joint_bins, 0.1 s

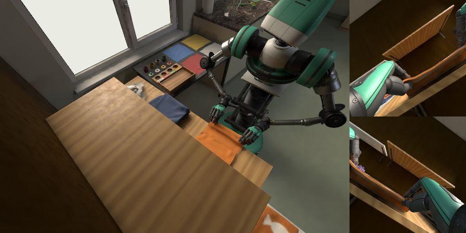R joints 22 47 -73 114 -81 -63 114, 452 -85 44, 86 15 -49, 49 7 87, 0, tips 17 38 125, 22 51 126, 8 51 125, -13 46 121, -27 49 109. L joints 10 48 -58 114 -87 -54 118, 458 113 40, 86 -15 -49, -49 8 -87, 0, tips 15 -39 125, 22 -54 127, 6 -52 126, -12 -42 119, -28 -49 109. Torso joints 224. Base. Camera 1033 156 949, -39 -43 -81, -68 73 -6

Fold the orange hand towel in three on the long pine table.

130 131 133 137 151 132 113 0 128 128 128 128 128 128 128 128 128 128 128 128 128 128 128 130 130 133 137 152 133 111 0 128 128 128 128 128 128 128 128 128 128 128 128 128 128 128 128 128 128 128
